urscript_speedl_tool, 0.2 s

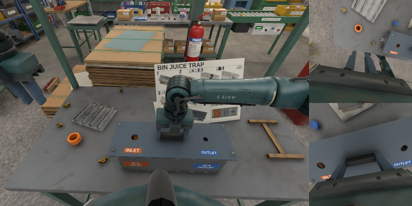R 61 439 288, 0 100 0, 100 0 -4, 80. L -318 254 279, -1 100 0, 100 1 -3, 26. Base. Camera 571, 0 69 72, 100 0 0

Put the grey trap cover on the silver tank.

speedl(in_tool([-0.001, -0.001, 0.009, -0.04, 0.03, 0.00]), a=5) # right
rq_move(34) # right
speedl(in_tool([-0.006, 0.029, 0.063, 0.00, 0.00, -0.52]), a=5) # left
rq_move(167) # left
set_base([0.000, 0.000, 0.00])
